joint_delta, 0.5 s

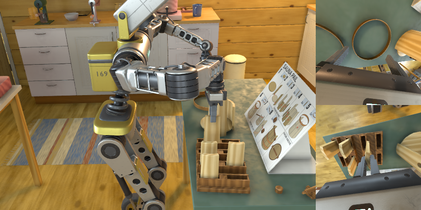R joints 109 51 -109 123 -83 84 -114, 361 -196 983, 0 -7 -100, -7 100 -7, 12. L joints 93 77 -113 105 -72 61 20, 385 315 884, 1 -39 -92, 2 -92 39, 110. Torso joints 422. Base. Camera 230 -1203 1581, -7 88 -47, 100 5 -4

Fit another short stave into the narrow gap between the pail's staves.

R436287546288499485235488 L500500500500500500499500 B500500500
